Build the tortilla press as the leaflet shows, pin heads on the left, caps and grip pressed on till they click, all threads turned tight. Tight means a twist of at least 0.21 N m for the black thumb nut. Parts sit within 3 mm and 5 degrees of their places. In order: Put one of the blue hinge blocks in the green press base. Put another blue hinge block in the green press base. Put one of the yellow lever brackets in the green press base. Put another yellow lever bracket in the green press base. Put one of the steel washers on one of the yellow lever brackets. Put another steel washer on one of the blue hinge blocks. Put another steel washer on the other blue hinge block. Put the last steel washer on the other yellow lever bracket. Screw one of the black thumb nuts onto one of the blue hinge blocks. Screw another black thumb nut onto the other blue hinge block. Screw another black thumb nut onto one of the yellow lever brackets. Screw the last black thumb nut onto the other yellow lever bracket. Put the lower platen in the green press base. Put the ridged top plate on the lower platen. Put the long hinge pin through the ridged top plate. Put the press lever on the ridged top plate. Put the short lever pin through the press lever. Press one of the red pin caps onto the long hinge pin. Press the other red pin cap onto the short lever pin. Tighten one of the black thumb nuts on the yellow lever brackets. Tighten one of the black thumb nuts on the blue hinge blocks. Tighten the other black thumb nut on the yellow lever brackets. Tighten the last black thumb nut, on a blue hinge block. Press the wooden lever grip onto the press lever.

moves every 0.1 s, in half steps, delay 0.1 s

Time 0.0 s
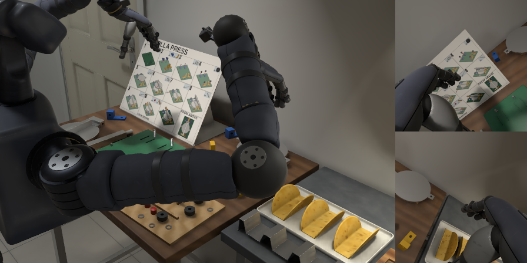C527 R538608482500600500579500562096t515488623i521606624m504606625r487607622l472604602e527598396 L460597558500600500421500438096t515512623i521394624m504394625r487393622l472396602e375582577

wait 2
R497500501501500503500
R492502506504502506500
R487506508505504510500e499496497
R481508513508504515500e499496497
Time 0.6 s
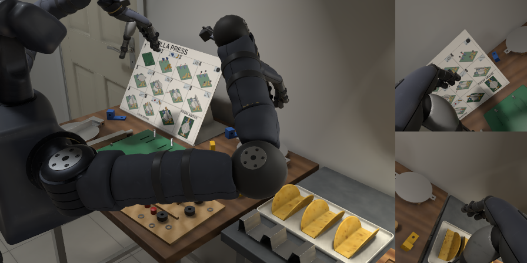C527 R536608483497600502579501561096t515488623i521606624m504606625r487607622l472604602e527598396 L460597558500600500421500438096t515512623i521394624m504394625r487393622l472396602e375582577

R478506516511506518500e499496497
R473506519513508523500e499498497
R469508519513510530500e499496497
R463508522514514534500e499496497
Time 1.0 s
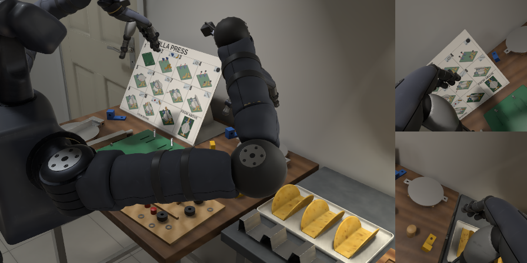C527 R531610487482598511581509557096t515488623i521606624m504606625r487607622l472604602e527597396 L460597558500600500421500438096t515512623i521394624m504394625r487393622l472396602e375582577

R458506524515516538500e499496497
R451504526515518543500e499498497
R449500528516522549500e497494495
R449496528514526555500e497492495
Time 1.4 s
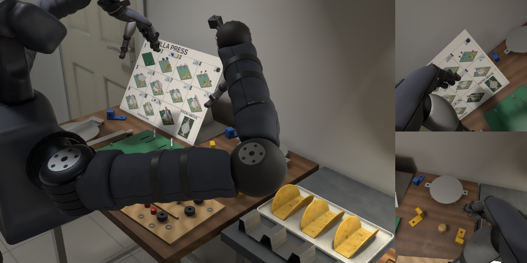C527 R520611493456587525583528549096t515488623i521606624m504606625r487607622l472604602e527596395 L460597558500600500421500438096t515512623i521394624m504394625r487393622l472396602e375582577

R449492528512530561500e497494495
R449486528510532566500e497494491
R451480526508536572500e496494492
R456474526504540579500e496492492
